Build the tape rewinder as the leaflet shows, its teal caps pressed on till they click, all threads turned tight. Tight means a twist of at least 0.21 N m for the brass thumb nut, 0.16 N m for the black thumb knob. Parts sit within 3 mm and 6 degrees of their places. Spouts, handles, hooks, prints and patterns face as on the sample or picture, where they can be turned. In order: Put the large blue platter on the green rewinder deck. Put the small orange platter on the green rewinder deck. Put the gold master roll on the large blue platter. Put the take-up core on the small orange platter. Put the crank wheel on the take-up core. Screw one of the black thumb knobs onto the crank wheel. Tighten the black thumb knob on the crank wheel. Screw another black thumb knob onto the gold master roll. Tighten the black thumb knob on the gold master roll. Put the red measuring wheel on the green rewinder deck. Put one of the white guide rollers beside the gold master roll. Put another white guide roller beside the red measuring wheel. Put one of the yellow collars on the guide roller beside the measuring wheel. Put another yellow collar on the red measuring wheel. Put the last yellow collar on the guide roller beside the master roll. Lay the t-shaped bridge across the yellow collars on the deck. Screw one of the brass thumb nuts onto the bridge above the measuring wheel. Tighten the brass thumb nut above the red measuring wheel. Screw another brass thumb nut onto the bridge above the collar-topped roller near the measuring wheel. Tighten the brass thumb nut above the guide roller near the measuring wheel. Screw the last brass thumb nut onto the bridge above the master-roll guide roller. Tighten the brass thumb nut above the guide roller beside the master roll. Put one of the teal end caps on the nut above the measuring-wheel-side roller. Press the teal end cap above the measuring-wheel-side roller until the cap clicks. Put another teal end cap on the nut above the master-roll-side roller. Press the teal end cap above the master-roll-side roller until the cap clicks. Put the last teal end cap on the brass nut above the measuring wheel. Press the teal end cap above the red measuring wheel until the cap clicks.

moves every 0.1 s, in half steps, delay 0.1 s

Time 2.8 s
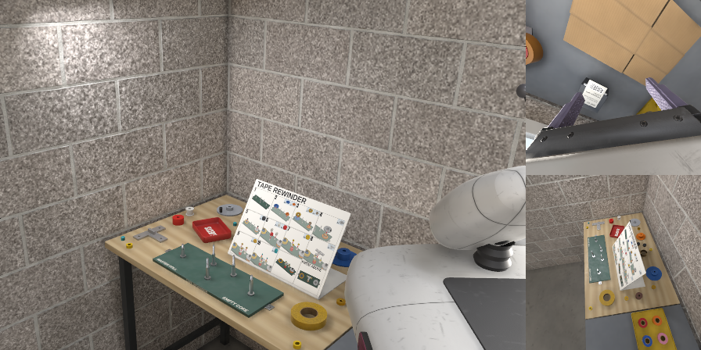C522 R719687483499600500400499498110e636641515

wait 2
B501502499
B502504498
B503507496
B504509495
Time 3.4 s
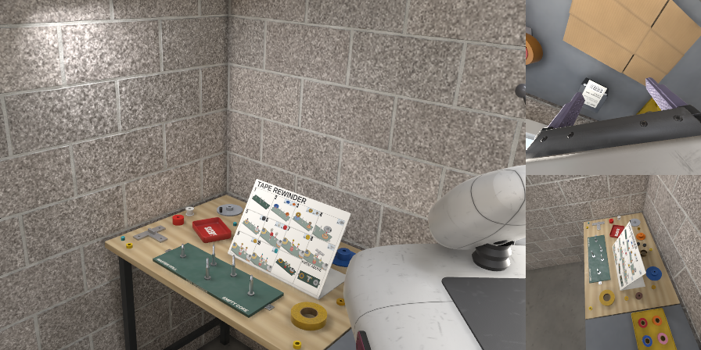C522 R718687482499600500400499499110e636641515

B506512494
B507514494
B508516493
B508518491
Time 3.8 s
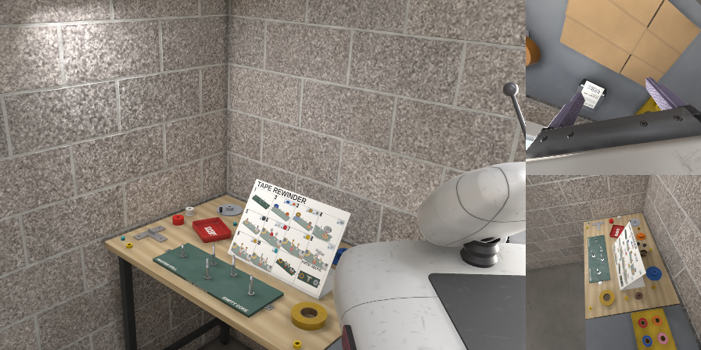C522 R715687483499600500400499500110e633641517

B510520490
B511522489
B512524488
B513526487
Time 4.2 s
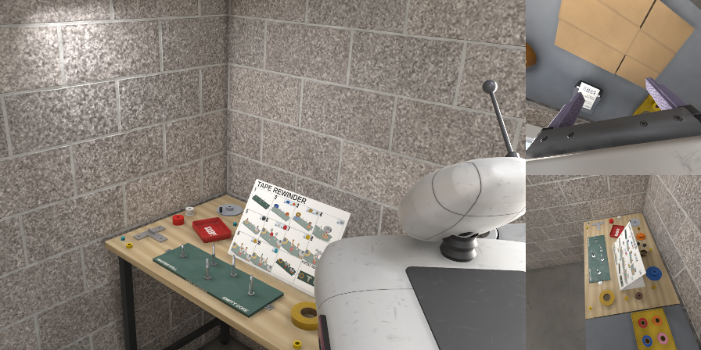C522 R709687483499600500400499503110e628641519

B514528486
B515530485
B515532484
B516534483
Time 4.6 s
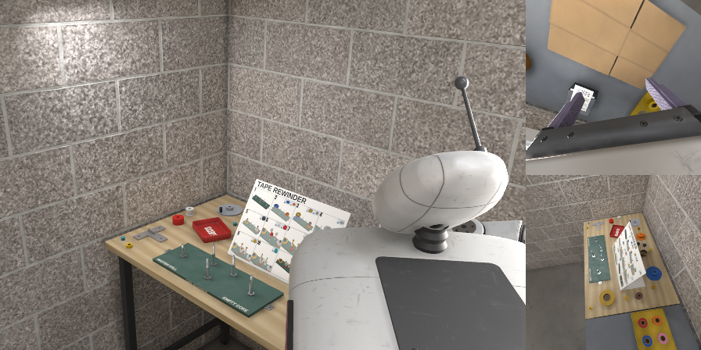C522 R701687484499600500400499508110e622641523

B517535482
B518536482
B519538481
B520540480
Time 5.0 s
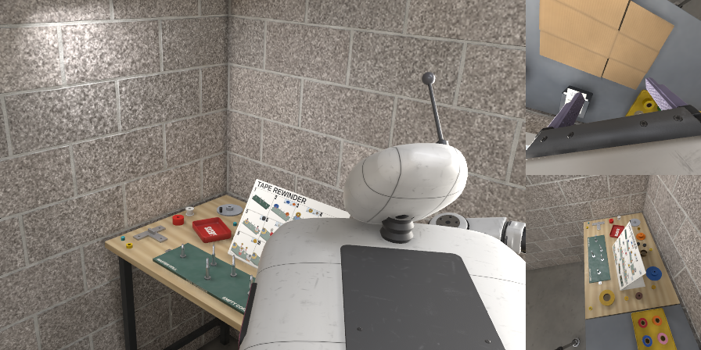C522 R693687485500600500401499512110e616641527

B521541479
B521542479
B522544478
B522545478
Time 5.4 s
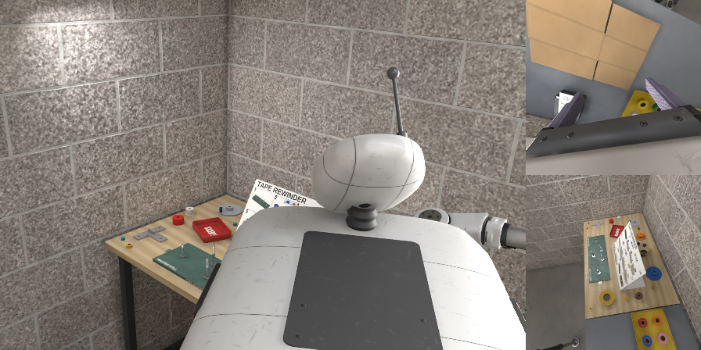C522 R682688487500600500402499518110e608641534

B523546477
B523546477
B524547476
B524548476
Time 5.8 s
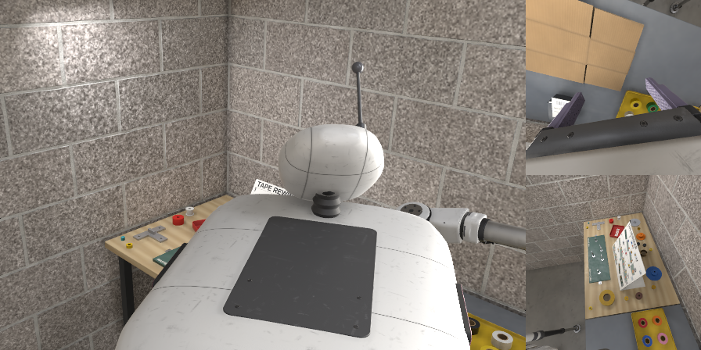C522 R670687490500600500403499524110e599641541

B525549476
B525549475
B525549475
B525550475
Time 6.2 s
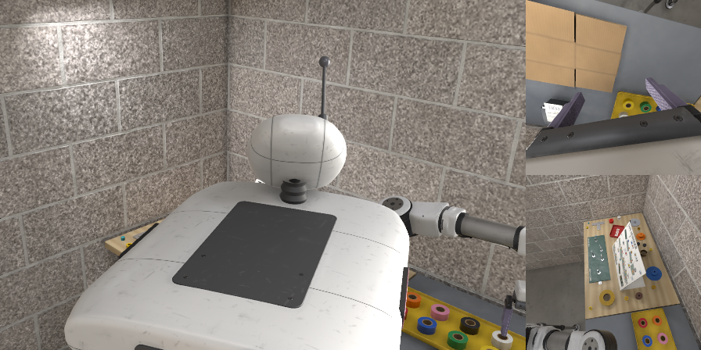C522 R656687495500600500405500531110e588641552

B525550475
B525550475
B525550475
B525550475
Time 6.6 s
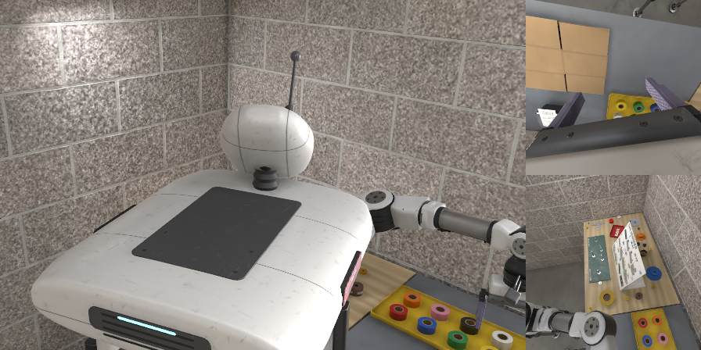C522 R645687499500600500407500537110e582641560

B525550475
B525550475
B525549475
B524548476
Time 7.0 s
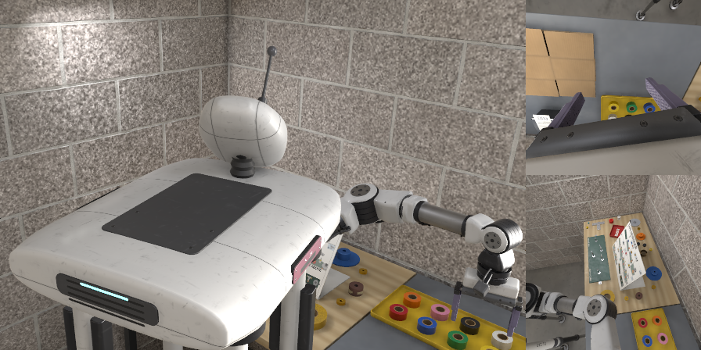C522 R632687505500600501410499544110e574641570

B524547476
B523547477
B523547477
B523546477
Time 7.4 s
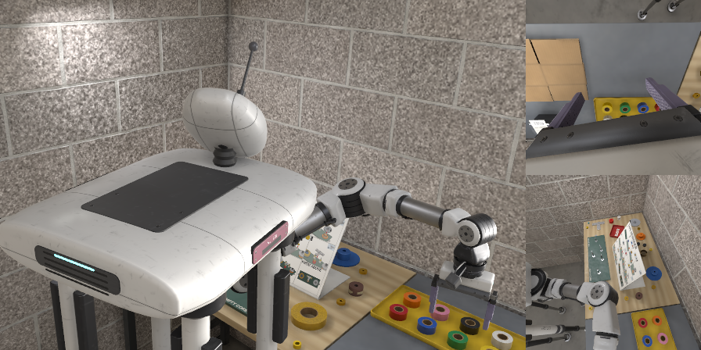C522 R620687513500600501413499550110e566641583

B523544477
B522543478
B520542479
B520541480
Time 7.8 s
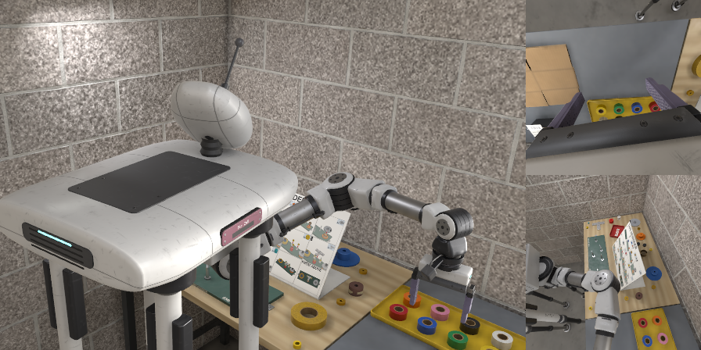C522 R610688519500600501417499555110e560641593

B519539481
B519538481
B518536482
B517535483
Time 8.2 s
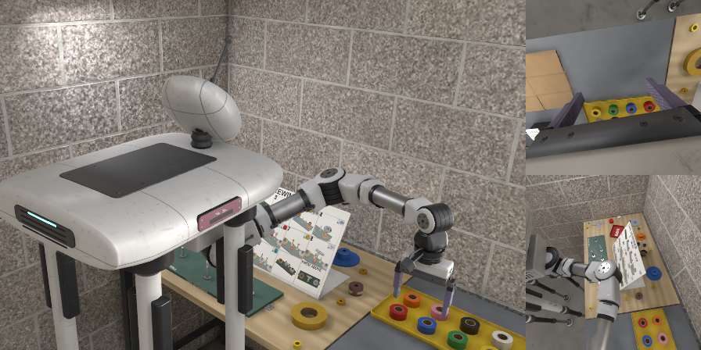C522 R603687525500600501419499559110e557641599

B516533484
B515531484
B515529485
B514527486
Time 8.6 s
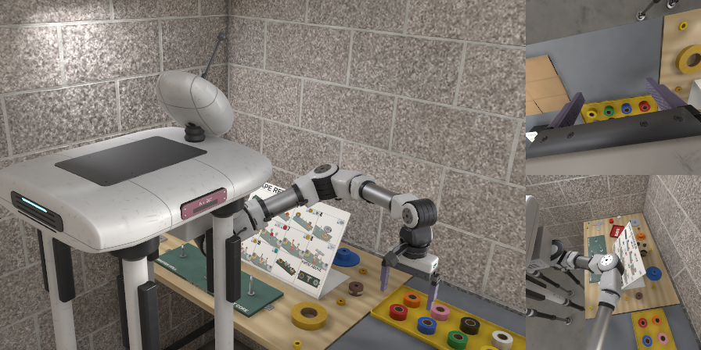C522 R595687531500600501423500563110e553641609

B513526487
B511524488
B510522489
B509519491
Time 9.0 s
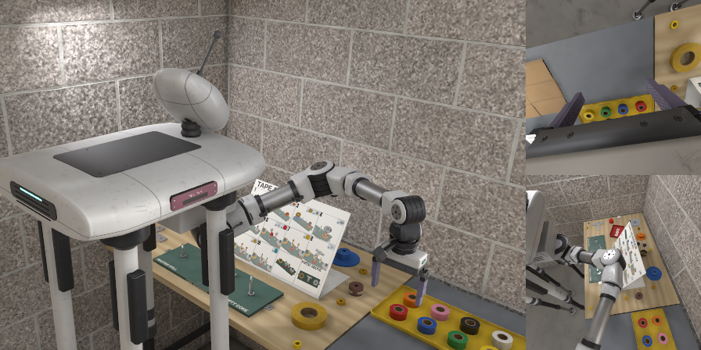C522 R590687535500600501425500566110e551641615

B509517492
B508515493
B506513493
B505510494
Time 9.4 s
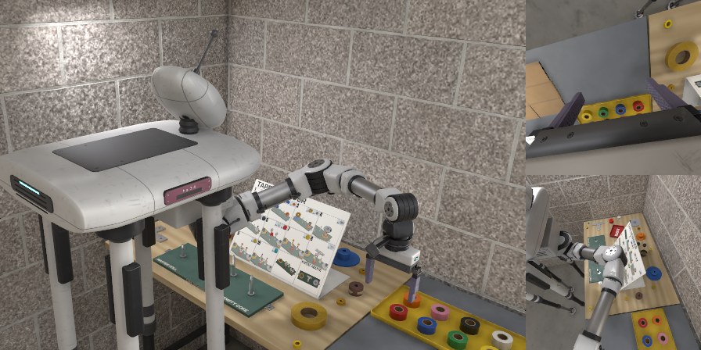C522 R588687539500600500426500567110e550641619

B504508496
B503506497
B501504498
hold
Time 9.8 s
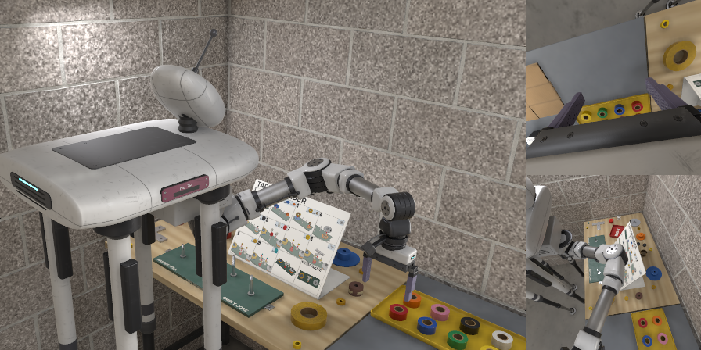C522 R587687540500600500427500568110e549641620

hold
hold
hold
hold
hold
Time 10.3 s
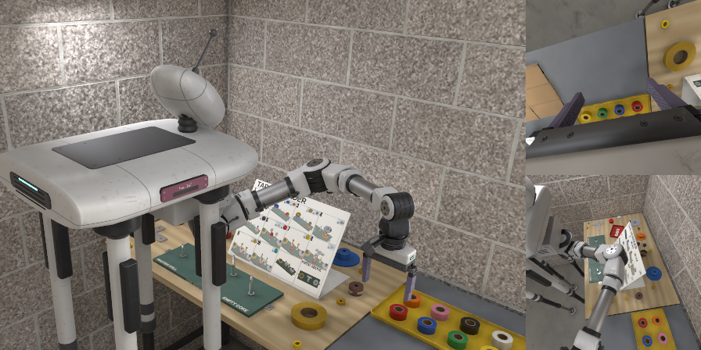C522 R586687539500600501427500568110e549641620

E492509
E475530
E457552
E451559
E462545
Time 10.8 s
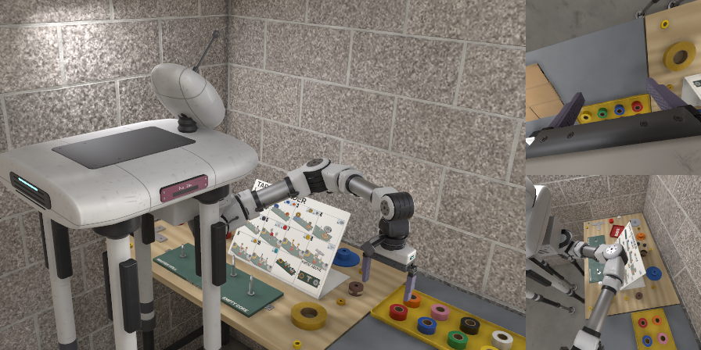C522 R586687539500600501427500568110e549641620

hold
hold
hold
hold
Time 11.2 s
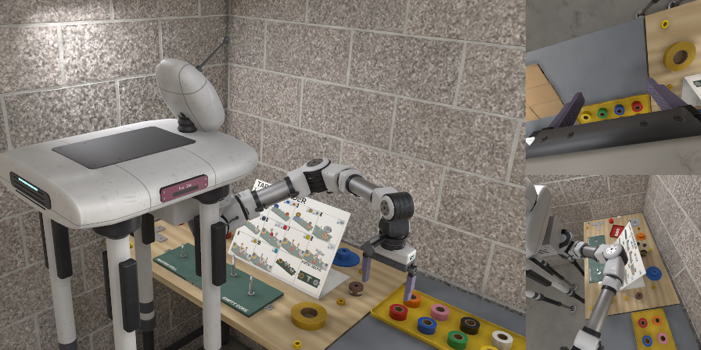C522 R586687539500600501427500568110e549641620

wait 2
R496490511500496500500
R494478527499492498462
R488466556499486498500
R480462581500480500500
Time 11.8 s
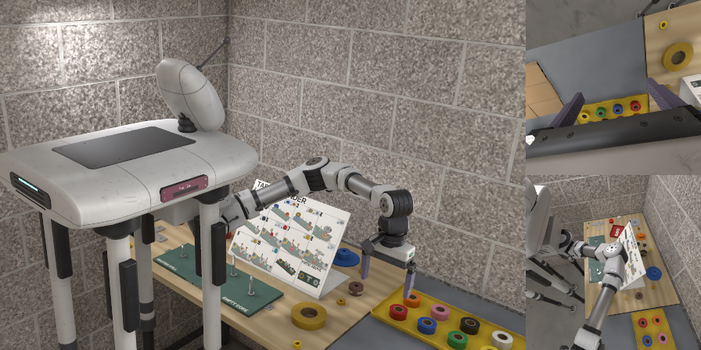C522 R586685543501600500424500566110e547639625

R476464600500476500500
R474470607500472500500
R474476610500470503500
R474480610500470503500
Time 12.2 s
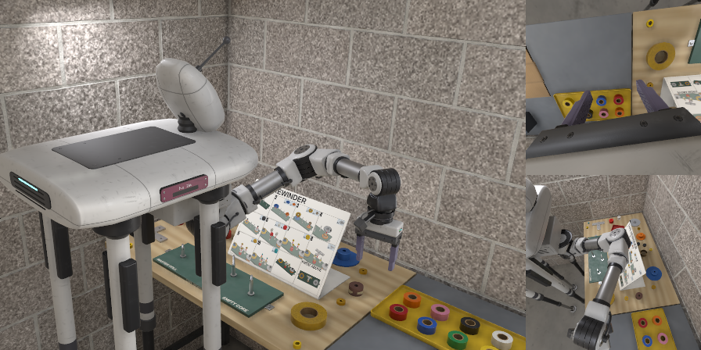C522 R581678562501600500414501551072e537635643

R474484610501468502500
R474486610500468500500
R474488610500466500500
R473490612501466502500
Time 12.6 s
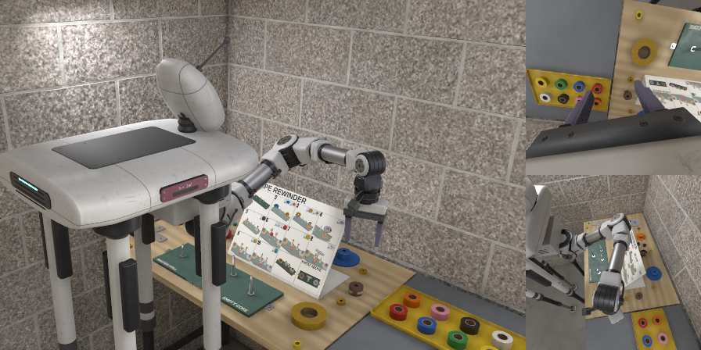C522 R575675584501600499405501531072e523634659

R473492612501464502500
R473494612501464502500
R475494612500464500500
R475494612500464500500
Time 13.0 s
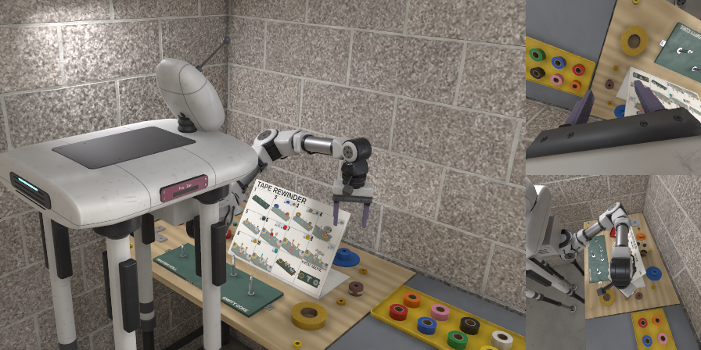C522 R571673604501600500400501510072e511635669

R475496612500464500500
R473496612501464502500
R473498612501464502500
R473498612500464500500
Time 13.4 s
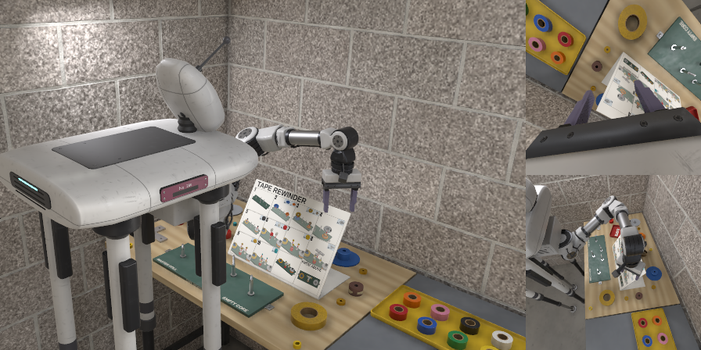C522 R565672626501600500401501485072e494636677

R474500613500464500500
R474500613501466502500
R474502613501466502500
R474502610500466500500
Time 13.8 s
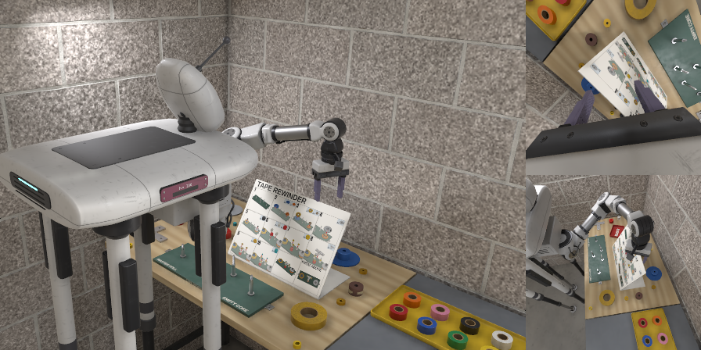C522 R560672649500600500408500461072e480638682

R473502612500468500500
R473502612500470500500
R473504612501472502500
R474506610501472502500
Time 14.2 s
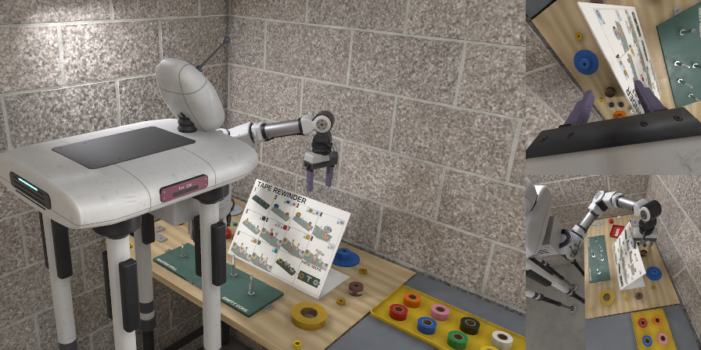C522 R555672671500600499419500441072e469641684

R476506600500476500500
R480506587502480499500
R486504560502486499500
R492502536501492502500
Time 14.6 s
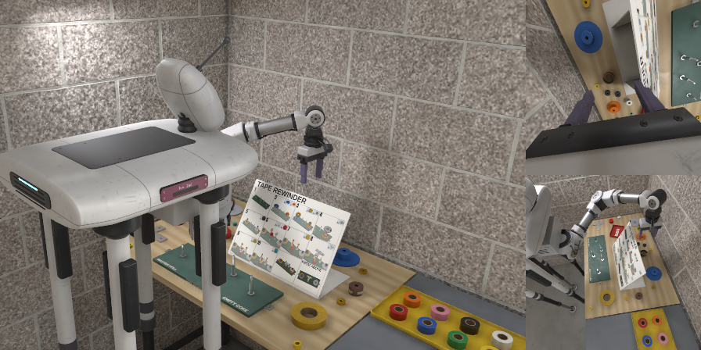C522 R550674691500600499430500428072e464643685

R496500517
R499500508
R500500503502500499500
hold
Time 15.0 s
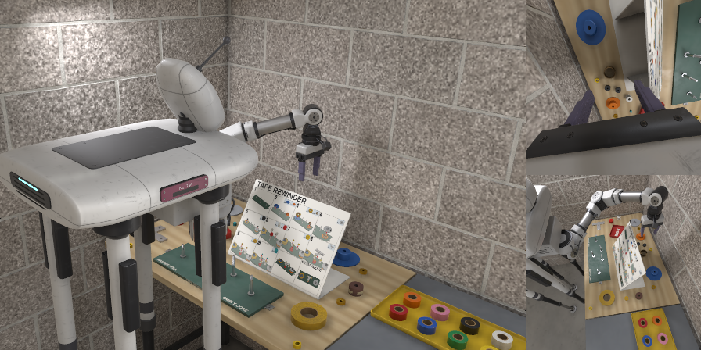C522 R549674696500600500433499426072e464643685

hold
hold
hold
R516498494500498500500
R534500487500496500500
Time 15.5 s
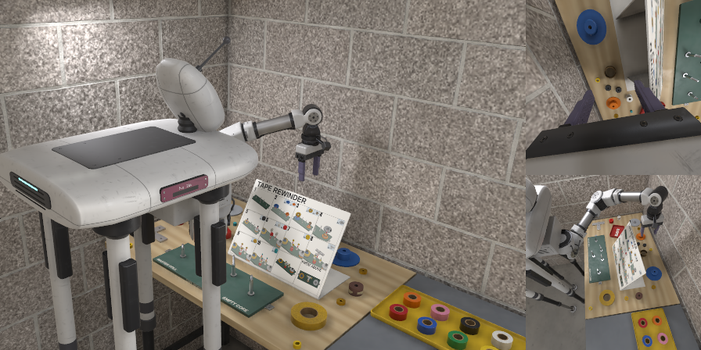C522 R549674696500600500433500426072e464643685

R561520479500494500500
R578544474500492500500
R584568472500490500500
R578580471500488500500
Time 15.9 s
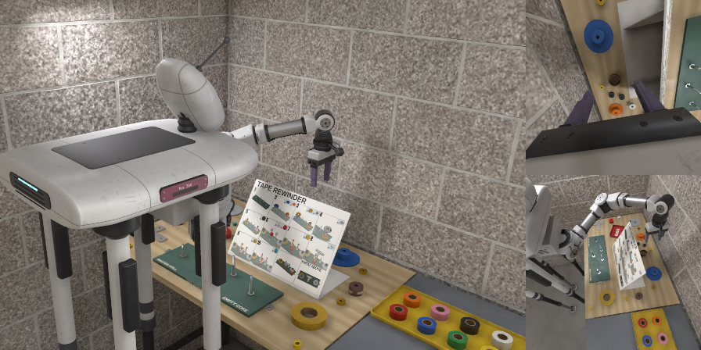C522 R563681691500600500437500422072e476645685

R568592475500488500500
R561598479500488500500
R552604484500488500500
R546608486502488499500
